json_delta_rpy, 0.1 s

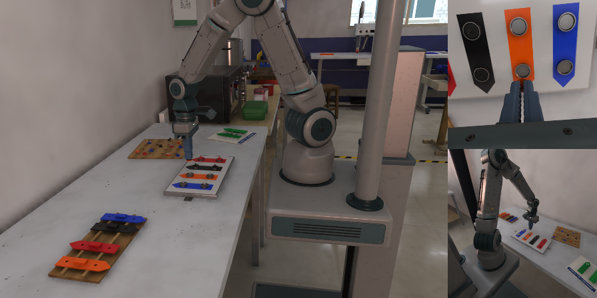R 439 -34 90, 0 1 -100, 3 100 1, 3. Base. Camera 127 945 499, 18 -92 -36, -98 -18 -3

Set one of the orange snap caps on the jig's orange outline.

{"arm": {"position": {"x": 0.8, "y": 0.1, "z": -7.3}, "grip": 0.00}}
